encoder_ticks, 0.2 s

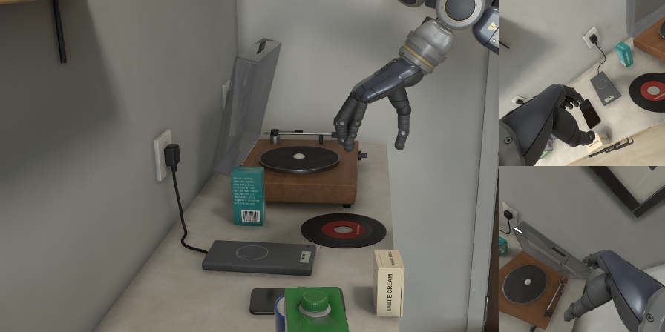R joints 20 111 -48 59 62 -106 32, 589 -140 472, 0 0 -100, 100 0 0, 96, tips 15 -12 123, 21 106 124, 4 106 125, -13 107 122, -28 104 102. L joints 87 78 -59 101 76 -86 9, 442 432 251, 0 0 -100, -100 -3 0, 62, tips 15 -9 125, 21 -86 126, 4 -87 125, -12 -88 122, -27 -88 109. Torso joints 580. Camera 448 1398 523, 19 -93 -31, -98 -19 -4
2277,3312,1497,2717,2755,839,2410,96,15,-12,123,21,106,124,4,106,125,-13,107,122,-28,104,102,3036,2931,1378,3201,2915,1072,2149,62,15,-9,125,21,-86,126,4,-87,125,-12,-88,122,-27,-88,109,580

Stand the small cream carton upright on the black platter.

2277,3308,1508,2716,2743,832,2402,96,15,-12,123,21,106,124,4,106,125,-13,107,122,-28,104,102,3082,2863,1341,3181,2880,1112,2069,65,15,-6,125,21,-87,126,4,-87,125,-12,-88,122,-28,-90,109,580
